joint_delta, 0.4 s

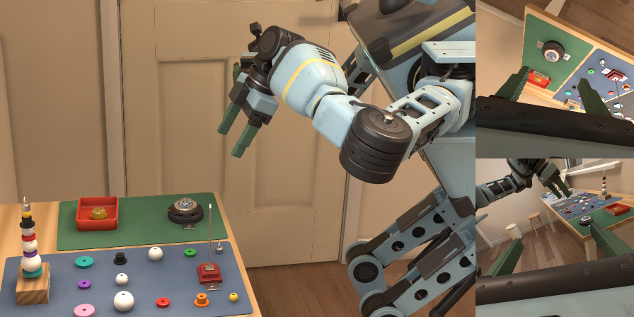R joints 48 28 -7 130 -80 66 -34, 416 -90 184, 12 99 -7, 99 -12 -6, 110. L joints 121 57 -72 127 -105 95 -96, 500 249 173, 44 1 -90, -27 95 -13, 80. Torso joints 325. Camera 562 1608 758, -5 -91 -42, -100 4 3

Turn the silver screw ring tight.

R500500500500499500501500 L501501501504503503502500
